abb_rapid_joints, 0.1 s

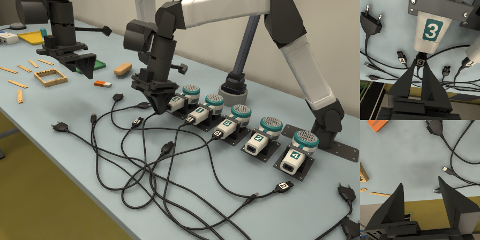R joints -12 7 100 69 89 -11, 331 -362 959, 8 0 -100, 1 100 0, 75. L joints 63 40 65 65 104 55, 277 -107 903, 29 -4 -96, 11 99 -1, 19. Camera 755 257 1269, -71 -44 -55, -56 83 6
T_ROB_R: MoveAbsJ [-11.7,6.6,99.7,69.4,89.2,-11.3], vmax, fine, tool0;
T_ROB_R: g_MoveTo 75.0;
T_ROB_L: MoveAbsJ [62.5,40.3,64.7,64.8,103.5,54.9], vmax, fine, tool0;
T_ROB_L: g_MoveTo 18.8;

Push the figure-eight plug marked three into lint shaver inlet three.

T_ROB_L: MoveAbsJ [63.0,39.9,65.3,64.8,103.6,55.0], vmax, fine, tool0;
T_ROB_L: g_MoveTo 8.8;
